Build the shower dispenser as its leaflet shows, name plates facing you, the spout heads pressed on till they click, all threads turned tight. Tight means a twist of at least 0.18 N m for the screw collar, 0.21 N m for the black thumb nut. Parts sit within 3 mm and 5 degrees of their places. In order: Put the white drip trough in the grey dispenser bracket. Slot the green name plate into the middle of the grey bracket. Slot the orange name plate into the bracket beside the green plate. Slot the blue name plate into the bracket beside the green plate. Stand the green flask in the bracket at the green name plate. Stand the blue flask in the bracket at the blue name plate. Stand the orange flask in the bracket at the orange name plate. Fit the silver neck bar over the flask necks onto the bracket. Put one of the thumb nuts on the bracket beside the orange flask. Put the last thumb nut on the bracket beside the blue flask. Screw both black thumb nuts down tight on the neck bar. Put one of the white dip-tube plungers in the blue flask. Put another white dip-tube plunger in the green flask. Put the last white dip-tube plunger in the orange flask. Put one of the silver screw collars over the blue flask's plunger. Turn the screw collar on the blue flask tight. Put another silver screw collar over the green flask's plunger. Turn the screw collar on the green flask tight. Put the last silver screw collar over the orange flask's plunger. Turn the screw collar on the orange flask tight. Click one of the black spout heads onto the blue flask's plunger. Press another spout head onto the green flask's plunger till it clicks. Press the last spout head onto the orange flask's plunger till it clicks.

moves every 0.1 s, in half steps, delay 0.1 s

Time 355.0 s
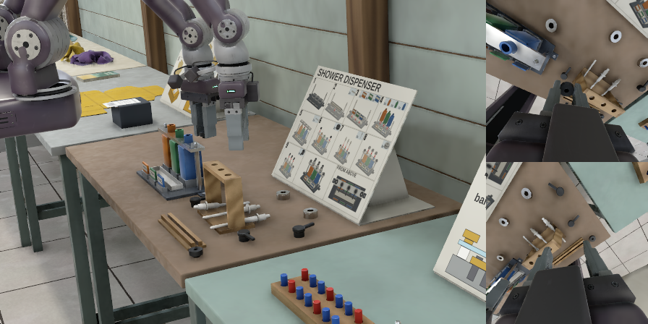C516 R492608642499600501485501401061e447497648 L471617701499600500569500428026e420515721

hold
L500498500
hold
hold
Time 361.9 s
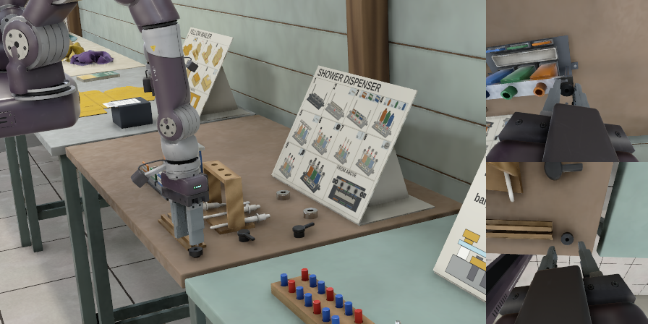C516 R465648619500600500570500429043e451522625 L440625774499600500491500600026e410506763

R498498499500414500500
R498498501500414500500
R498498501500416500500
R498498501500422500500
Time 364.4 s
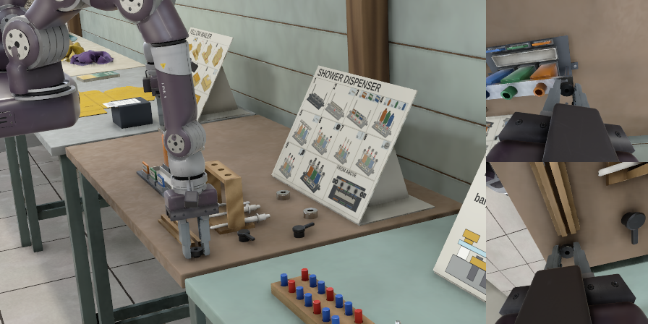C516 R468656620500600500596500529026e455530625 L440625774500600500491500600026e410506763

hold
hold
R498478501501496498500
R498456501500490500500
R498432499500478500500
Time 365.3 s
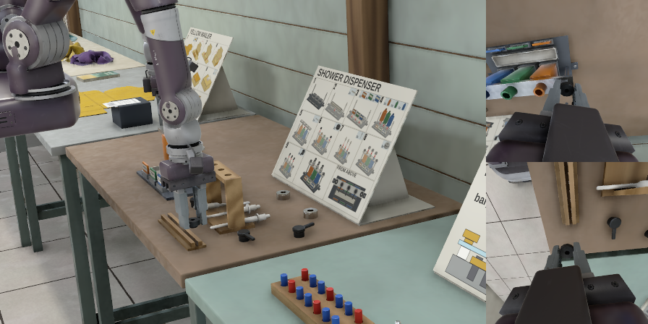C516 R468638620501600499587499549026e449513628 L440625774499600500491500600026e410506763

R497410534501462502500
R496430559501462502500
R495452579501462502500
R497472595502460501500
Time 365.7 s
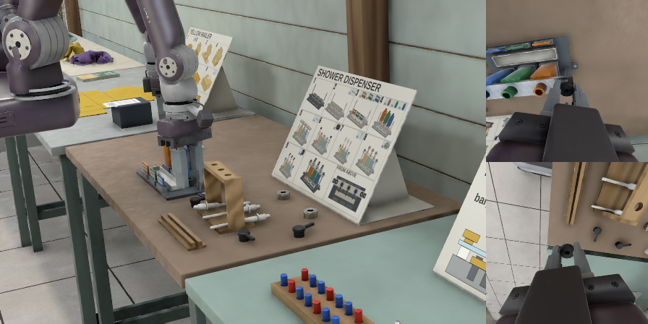C516 R467619629500600499567500574026e441496640 L440625774499600500491500600026e410506763

R497488601502460501500
R495496600502462501500
R495498600502462501500
R495498600502462499500
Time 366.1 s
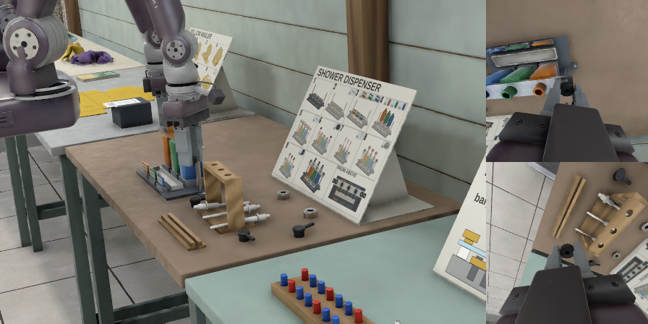C516 R467617647500600499547501588026e441494650 L440625774499600500491500600026e410506763

R495500602502460499500
R495500602502462501500
R497498601502462501500
R497498603504462501500
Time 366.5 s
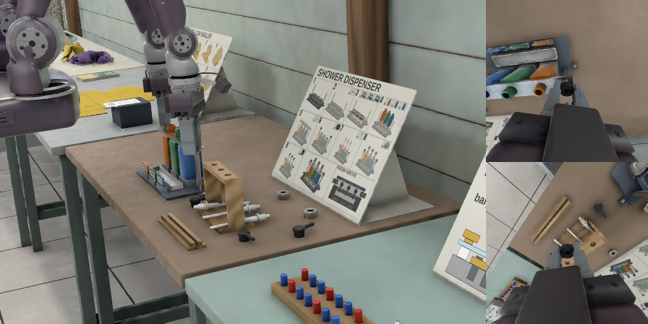C516 R466617668501600499520501598026e441494664 L440625774500600500491500600026e410505763

R495498602504462501500
R495500600502460501500
R495500600502460501500
R495498602502462501500
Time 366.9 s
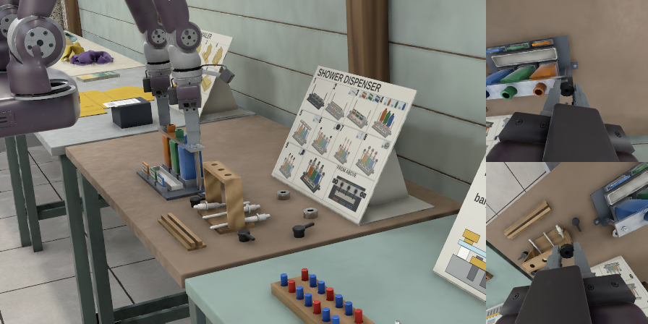C516 R465617689500600499492501600026e439495677 L440625774500600500491500600026e410505763

R495498600502462501500
R495498594502462501500
R497498586502466501500
R496498565502476501500
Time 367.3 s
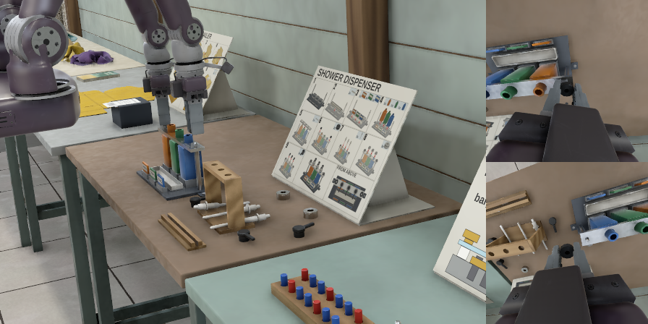C516 R465616710500600499465501594026e437498689 L440625774500600500491500600026e410505763

R498498543502484501500
R499500520
R498500506502498499500
hold
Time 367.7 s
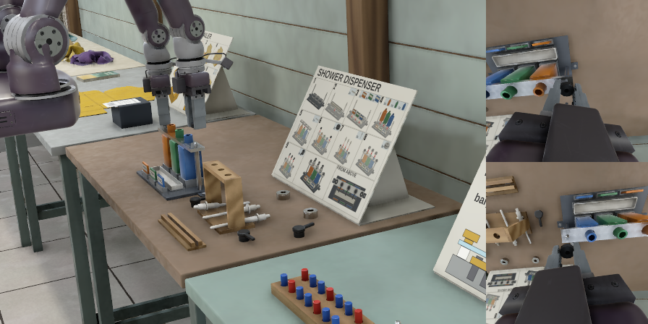C516 R465617720500600499453501588026e436500694 L440625774500600500491500600026e409505763

hold
R498498499
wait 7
R499498498
hold
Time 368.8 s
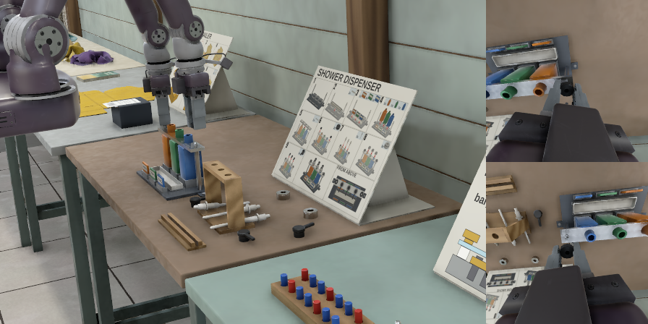C516 R464617720501600500453500588026e436500694 L440625774500600500491500600026e410505763

hold
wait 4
R494516498
R492530498499500502500
R490534497
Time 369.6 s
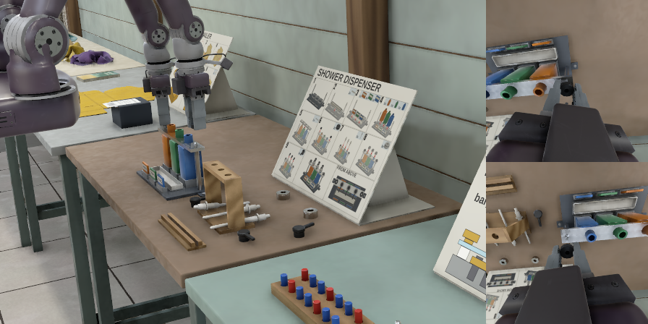C516 R464619719500600500453500588026e437502695 L440625774500600500491500600026e409505763

R492528498
R494516498
R498506501
R498502499
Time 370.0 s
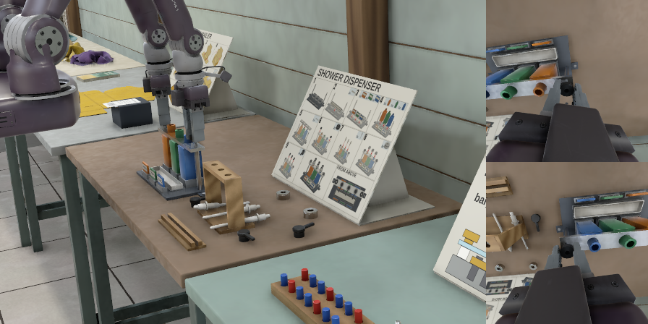C516 R463624719500600500453500588026e439505697 L440625774500600500491500600026e409505763

R498502499
R498502499
R498502499
R498504499
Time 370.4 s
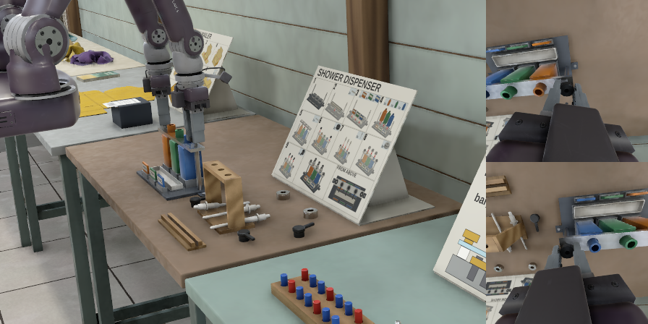C516 R463625719500600500453500588026e439505697 L440625774500600500491500600026e410505763

hold
R498504499
hold
R498498499
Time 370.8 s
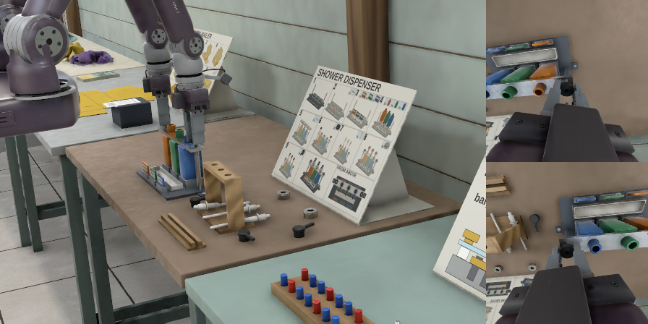C516 R463626719500600500453500588026e439506697 L440625774500600500491500600026e410505763

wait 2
R498500499 L498500499
R498502499 L498502499499500502500
R498504499 L498504499
R498502499500508500500 L498504501500506500500
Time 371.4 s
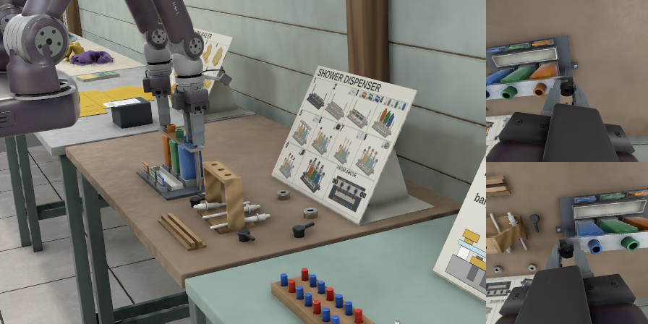C516 R463626719500600500453500588026e439506697 L440625774499600500491500600027e410506763

R498502499500546500500 L498502501500546500500
R498502499500588500500 L498502501500588500500
R498502499500608500500 L498502501500608500500
R498502499500612500500 L498502501500614500500
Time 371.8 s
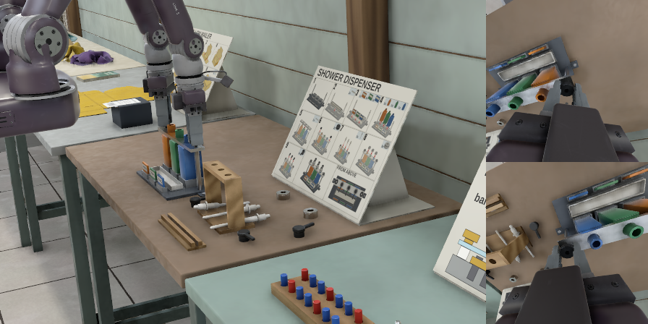C516 R463626719500600500483500599026e440506697 L440625773499600500523501597026e410506763

R498502499500614500500 L498502501500614500500
R498502499500614500500 L498502501500614500500
R498502501500614500500 L498502501500614500500
R498502501500612500500 L498502501500612500500
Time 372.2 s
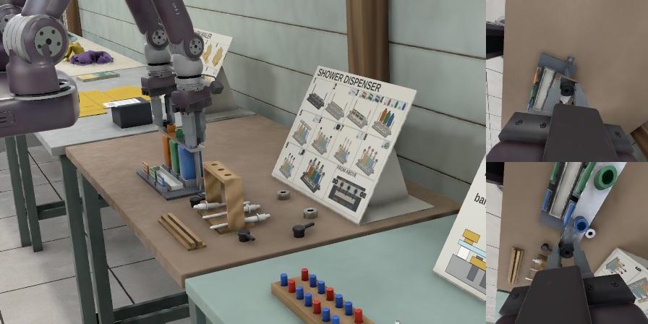C516 R463626719500600500562500579026e440506697 L440625773499600500588501548026e410506763

R498502501500612500500 L498502501498612499500
R498502501500614500500 L498502501498614499500
R498502501500616500500 L498502501500614500500
R498502501500614500500 L498502501500614500500
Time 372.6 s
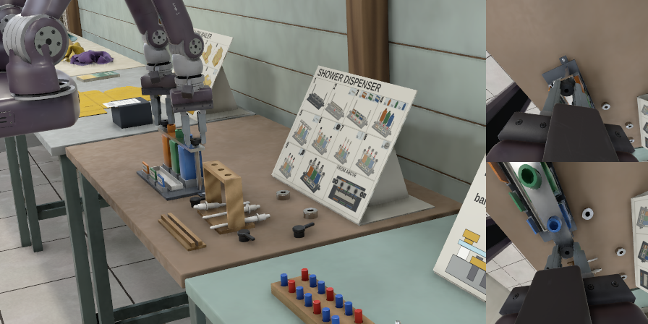C516 R463626719499600500600501508026e439507697 L440625773499600499595501468026e410506763

R498502501500614500500 L498502501500614500500
R498502501500614500500 L498502501500614500500
R498502501500614500500 L498500501500614500500
R498502501500614500500 L498500501500614500500
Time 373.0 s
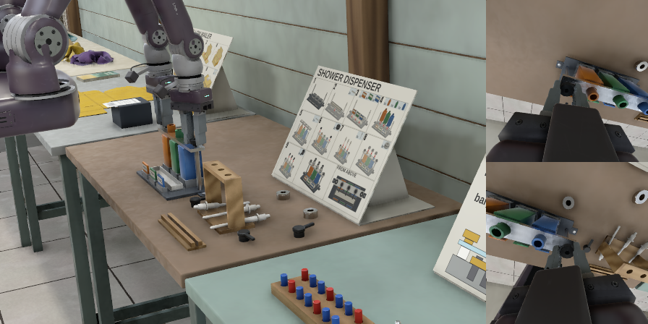C516 R463626719499600500573500432026e439507697 L440625773499600499540500408026e410506763

R499502502500612500500 L498500501500612500500
R499502502500614500500 L498500501500614500500
R499502502500614500500 L498500501500614500500
R499502502500614500500 L498500501500614500500
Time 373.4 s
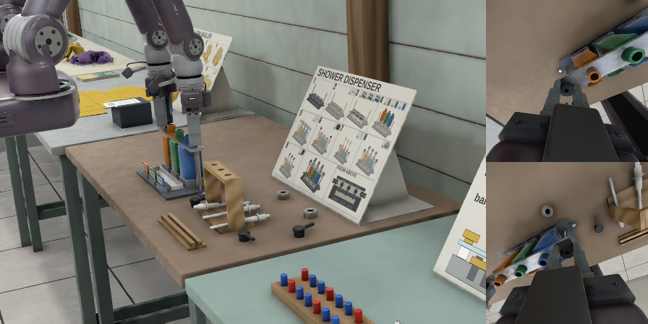C516 R463626719499600500499500400026e439507697 L440625774499600500459499409026e410506763

R499502502500614500500 L498500501500614500500
R500502500500614500500 L498500501500614500500
R500502500500614500500 L498500501500614500500
R500502500500614500500 L498500501500614500500
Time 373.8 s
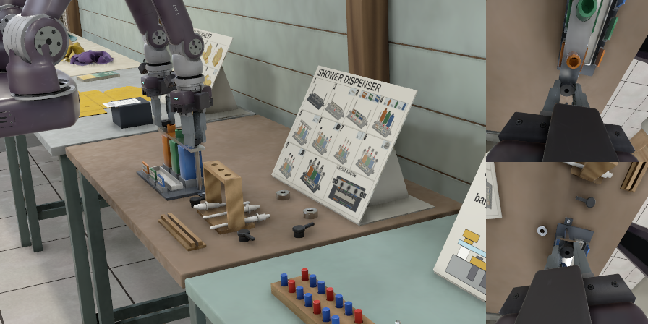C516 R463626719499600500418499442026e439507697 L440625774499600500402499479026e410506763

R500502500500614500500 L498500501500614500500
R498502499500614500500 L498500501500612500500
R498502499500614500500 L498500501500614500500
R498502499500606500512 L498500501500606500512
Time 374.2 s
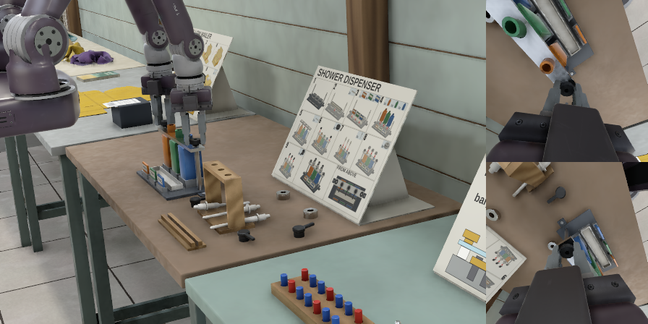C516 R463626719499600500402499522026e439507697 L440626774499600500419499558026e410506763

R498500499500566500500 L498500501500566500500
R498500499500526500500 L498500499500526500500
hold
R498498499500492500500 L499498498500492500500
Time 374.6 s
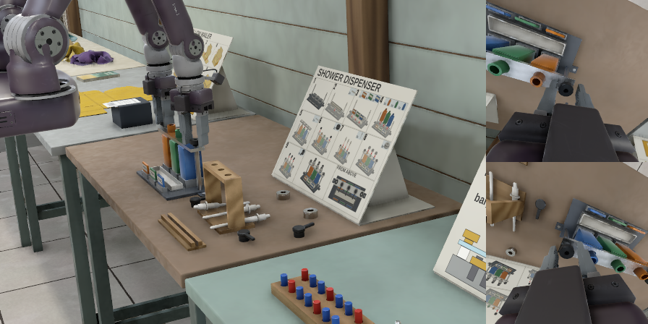C516 R463627719499600500419499558038e439507697 L440626774499600500448500586038e410506763

R498498499500454500500 L499496498500454500500
R499498498500412500500 L498498499500412500500
R499498498500392500500 L498498499500392500500
R498498499500388500500 L498498499500386500500
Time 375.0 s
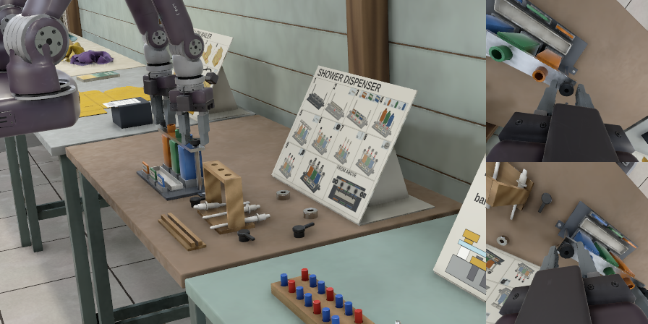C516 R463627719499600500402499519038e439507697 L440626774499600500417499556038e410506763

R498498499500388500500 L499498498500388500500
R499498498500388500500 L499498498500388500500
R499498498500388500500 L498498499500388500500
R498498499500386500500 L498498499499388502500
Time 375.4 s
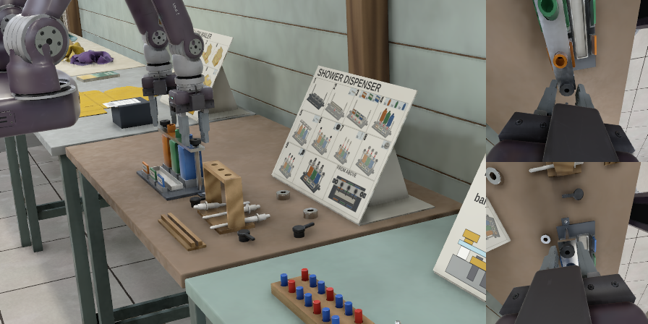C516 R463626719499600500420499440038e439507697 L440626774499600500403499476038e410506763

R498498499500386500500 L498500499499388502500
R498500499500388500500 L499500498502386501500
R499500498500388500500 L499498498502388501500
R499498498500388500500 L499498498500388500500
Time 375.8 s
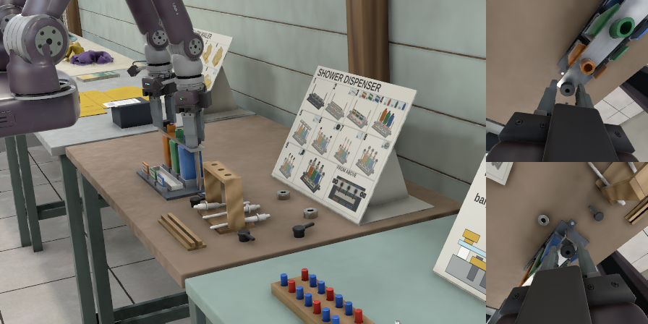C516 R463626719500600500491500400038e439507697 L440626774499600500452500412038e411506763

R499498498500388500500 L498498499500386500500
R498498499500388500500 L498498499500388500500
R498498499500386500500 L498498499500386500500
R498498499500388500500 L498498499500388500500
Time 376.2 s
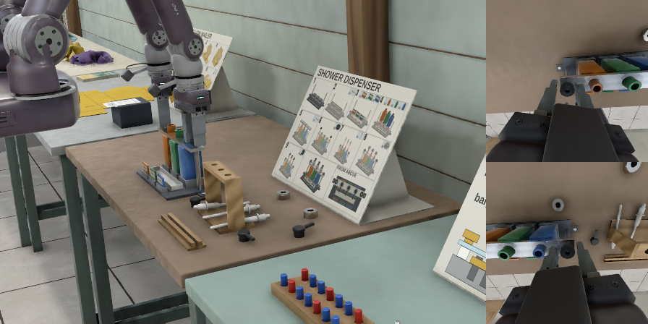C516 R463626719500600500568500427038e439507697 L440626774499600500533500406038e411506763

R499500498500388500500 L499500498500388500500
R499500498500388500500 L499500498500388500500
R499498498500388500500 L499498498500388500500
R498498499500388500500 L498498499502388501500
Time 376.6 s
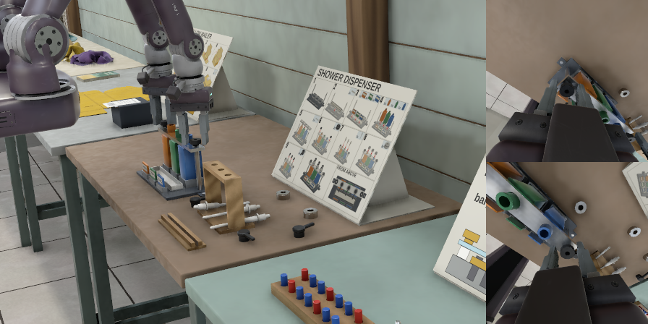C516 R463626719499600500600501501038e439507697 L440626774499600499592501461038e411506763

R498498499500386500500 L498498499502386501500
R498500499500388500500 L498498499500388500500
R499498498501388498500 L498498499501388498500
R499498498501386498500 L499498498501388498500
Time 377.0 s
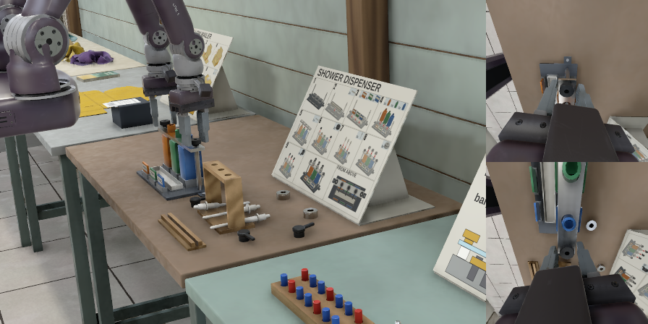C516 R463627719499600500567501575038e439507697 L440626774499600499591502543038e411506763

R498498499500386500500 L499498498500388500500
R498498499500388500500 L498498499500388500500
R498498499500388500500 L498498499502386501500
R499500498500396500500 L499498498502394501500
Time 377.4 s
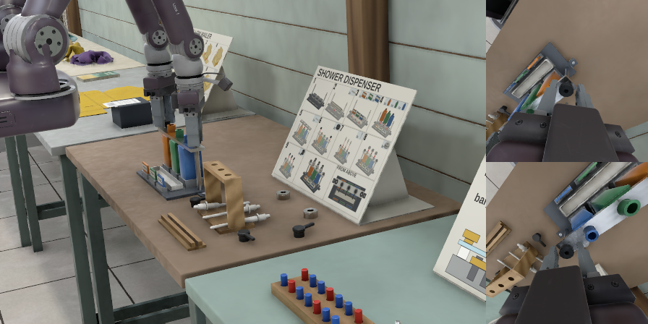C516 R463626719499600500489500599038e439507697 L440626774499600499529501596038e411506763

R499500498500434500500 L499498498500434500500
hold
R498498499
R498498499502500501462 L498500499500500500462
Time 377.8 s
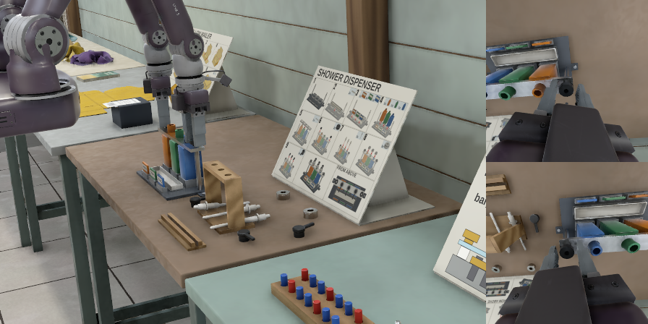C516 R463627719499600499451500587038e439507697 L440626774499600499490500599038e411506763

hold
hold
hold
hold
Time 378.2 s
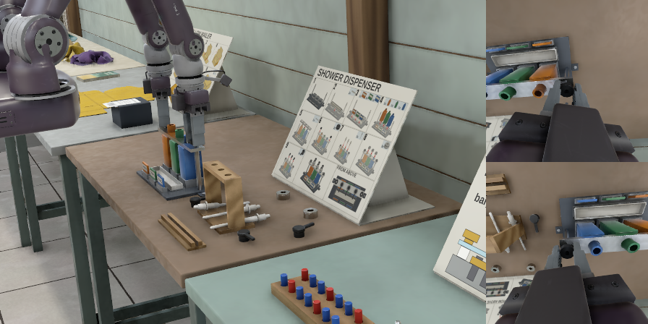C516 R463626719499600500451500587026e439507697 L440626773499600499489501599026e411506763

hold
R498498499500546500500 L500498500501546498500
R498498499500594500500 L499498502501594498500
R498498499500612500500 L500498500500612500500
R498498499500612500500 L500498500501612498500
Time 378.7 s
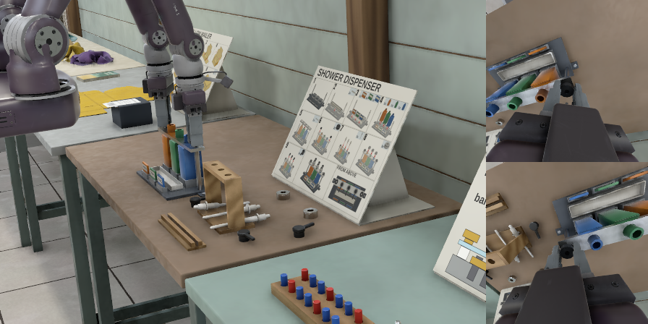C516 R463626719499600500482500598026e439507697 L440626774499600499523501597026e411506763

R498498499500610500500 L500498500501612498500
R498498501500612500500 L500498500500612500500
R498498501500612500500 L500498500500612500500
R498498501500614500500 L498498499498614499500
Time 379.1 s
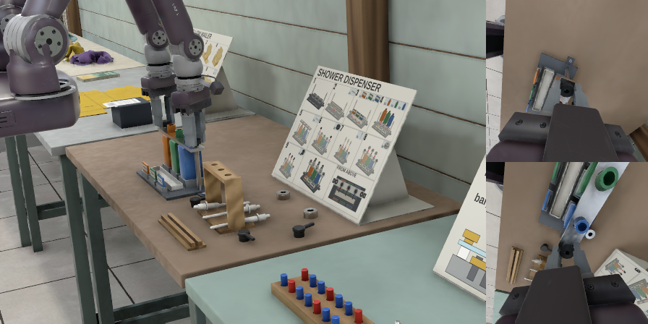C516 R463627719500600500569500573026e439507697 L440626774499600500592501540026e411506763

R498498501500612500500 L498498499498612499500
R498498501500612500500 L498498499500612500500
R498498501500612500500 L498498499500612500500
R498498499500614500500 L498498499498614499500
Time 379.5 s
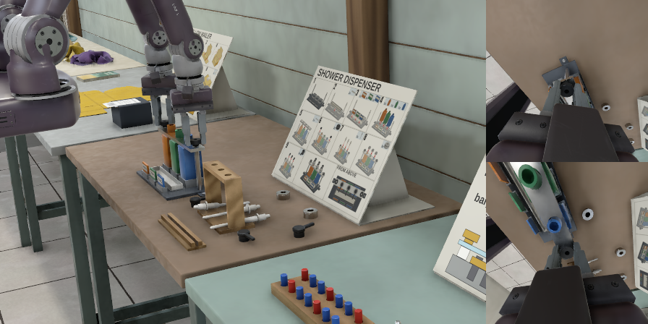C516 R463627719500600500600500498026e439507697 L440626774499600500591501458026e411506763

R498498499500612500500 L496498499500612500500
R498498499500612500500 L496498499500612500500
R498498499500614500500 L496498499500614500500
R498498499500614500500 L496498499500614500500
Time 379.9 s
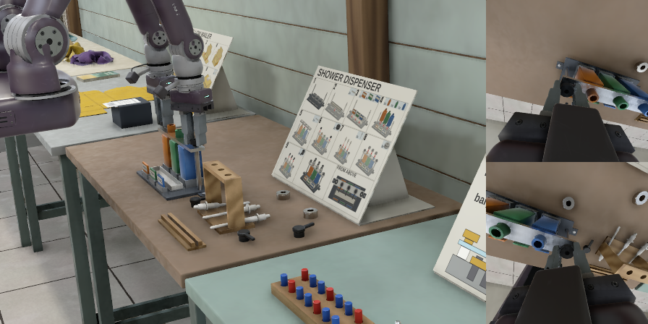C516 R463627719500600500566500425026e439507697 L440626774499600500530500405026e411506763

R498498501500612500500 L496498501500612500500
R498498499500612500500 L496498501500612500500
R498498499500614500500 L496498501500614500500
R498498499500612500500 L496498501499612502500
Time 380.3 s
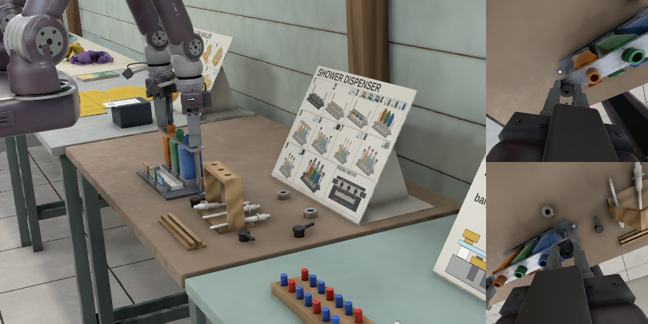C516 R463627719499600500488500401026e439507697 L440626773499600500449500414026e411506763

R498498499500612500500e504502501 L495498503499612502500e494506500
R498498499500612500500 L497498503500612500500
R498498499500612500500 L497498503500610500500
R498498499500612500500 L497498503500612500500
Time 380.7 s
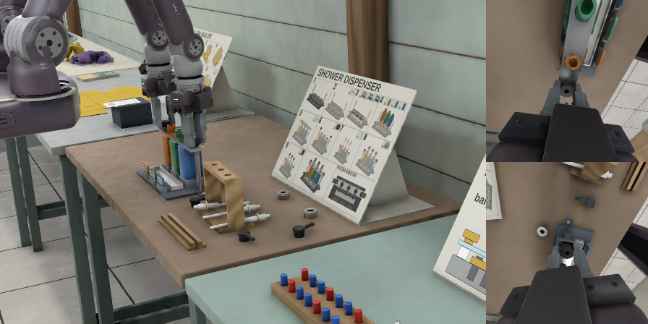C516 R463627719499600500418499442026e439507697 L440626773499600500402499479026e410507763

R498498499500614500500 L497498503500614500500
R498498499500612500500 L497498503500612500500
R498498499500612500500 L499498504500612500500
R498498499500604500512 L499498504500604500512
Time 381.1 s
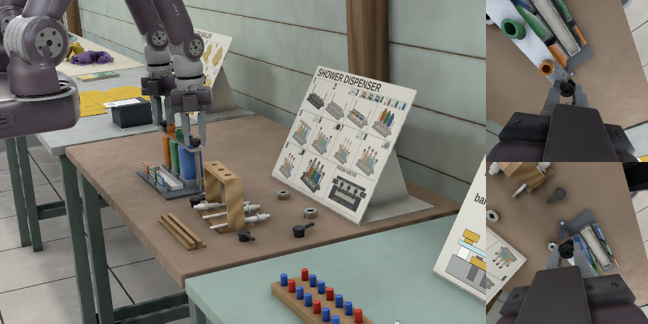C516 R463627719499600500402499522026e439507697 L440626773499600499419499559026e410507763

R498498499500566500500 L499498502500566500500
R498498501500524500500 L498498501500524500500
R498498499500504500500 L498498499
R498498499500492500500 L499498498501492498500
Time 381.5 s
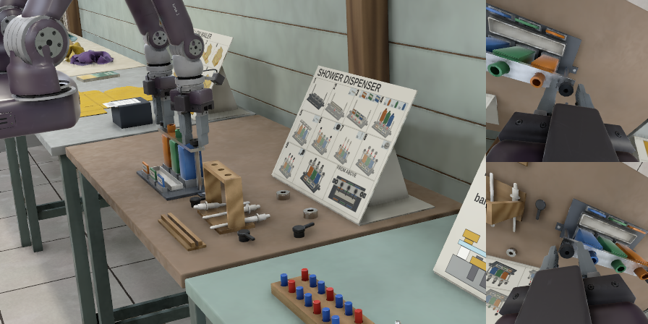C516 R463627719499600500419499559038e439507697 L440626774499600499449500586038e410507763

R499498498500454500500 L499498498500454500500
R499500498500412500500 L499498498500410500500
R498500499500390500500 L500498500502390501500
R498498499500388500500 L498498499502388501500
